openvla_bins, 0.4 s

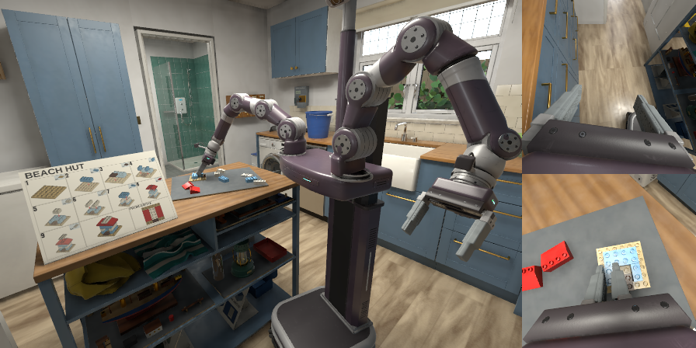R -362 -9 1416, -52 84 15, -21 -29 93, 14. L 340 128 475, -57 82 -5, -41 -23 88, 94. Base. Camera 464, -4 -95 -31

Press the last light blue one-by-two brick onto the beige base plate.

128 133 129 128 128 128 19 128 128 128 128 128 128 255 128 128 128
